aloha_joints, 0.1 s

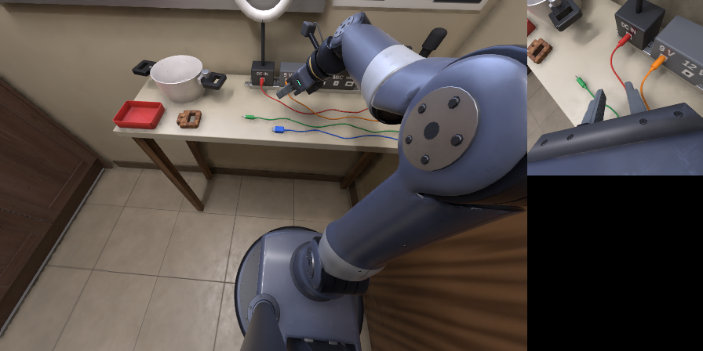R joints -2 13 87 38 60 -68, 517 136 883, 36 55 -75, 84 -55 0, 35. Torso joints 218. Base. Camera 8 159 1228, 51 4 -86, 8 -100 0
[-0.035, 0.219, 1.512, 0.666, 1.055, -1.191, 0.32, 0.218, 0.000, 0.000, 0.000]

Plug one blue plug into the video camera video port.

[-0.007, 0.238, 1.497, 0.707, 1.167, -1.350, 0.32, 0.218, 0.000, 0.000, 0.000]
